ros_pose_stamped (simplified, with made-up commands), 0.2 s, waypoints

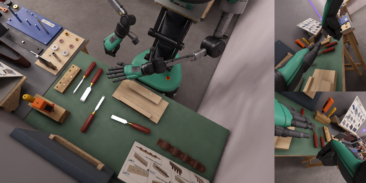R 446 -189 928, 0 -1 -100, 87 -49 1, 0, tips 12 51 120, 21 47 124, 1 51 125, -12 51 122, -27 53 109. L 519 -70 911, 17 -30 -94, -47 81 -34, 29, tips 59 -102 74, 27 -142 99, 4 -150 106, -18 -143 100, -41 -117 91. Base. Camera 831 147 1732, -30 -13 -94, -49 87 4
right_pose: {position: {x: 0.4455, y: -0.1895, z: 0.9283}, orientation: {x: 0.863, y: 0.505, z: -0.003, w: 0.005}}
right_gripper: {position: 0.0000}
right_thumb: {thumb_x: 0.0119, thumb_y: 0.0515, thumb_z: 0.1203}
right_index: {index_x: 0.0205, index_y: 0.0466, index_z: 0.1238}
right_middle: {middle_x: 0.0014, middle_y: 0.0507, middle_z: 0.1250}
right_ring: {ring_x: -0.0124, ring_y: 0.0508, ring_z: 0.1218}
right_little: {little_x: -0.0272, little_y: 0.0532, little_z: 0.1087}
left_pose: {position: {x: 0.5188, y: -0.0701, z: 0.9108}, orientation: {x: -0.256, y: 0.951, z: -0.169, w: 0.045}}
left_gripper: {position: 0.0286}
left_thumb: {thumb_x: 0.0587, thumb_y: -0.1025, thumb_z: 0.0740}
left_index: {index_x: 0.0268, index_y: -0.1423, index_z: 0.0987}
left_middle: {middle_x: 0.0041, middle_y: -0.1499, middle_z: 0.1059}
left_ring: {ring_x: -0.0182, ring_y: -0.1428, ring_z: 0.1004}
left_little: {little_x: -0.0411, little_y: -0.1174, little_z: 0.0907}
base: {forward: 0.0000, left: 0.0000, turn_left: 0.000}

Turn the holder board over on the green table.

right_pose: {position: {x: 0.4456, y: -0.1895, z: 0.9282}, orientation: {x: 0.863, y: 0.505, z: -0.003, w: 0.005}}
right_gripper: {position: 0.0001}
right_thumb: {thumb_x: 0.0192, thumb_y: 0.0759, thumb_z: 0.1050}
right_index: {index_x: 0.0192, index_y: 0.0315, index_z: 0.1159}
right_middle: {middle_x: 0.0046, middle_y: 0.0407, middle_z: 0.1199}
right_ring: {ring_x: -0.0124, ring_y: 0.0510, ring_z: 0.1219}
left_pose: {position: {x: 0.5189, y: -0.0700, z: 0.9105}, orientation: {x: -0.257, y: 0.951, z: -0.169, w: 0.045}}
left_gripper: {position: 0.0118}
left_thumb: {thumb_x: 0.0561, thumb_y: -0.0908, thumb_z: 0.0821}
left_index: {index_x: 0.0188, index_y: -0.1094, index_z: 0.1206}
left_middle: {middle_x: 0.0036, middle_y: -0.1125, middle_z: 0.1208}
left_ring: {ring_x: -0.0167, ring_y: -0.1192, ring_z: 0.1125}
left_little: {little_x: -0.0408, little_y: -0.1134, little_z: 0.0932}
base: {forward: -0.0002, left: 0.0000, turn_left: 0.000}
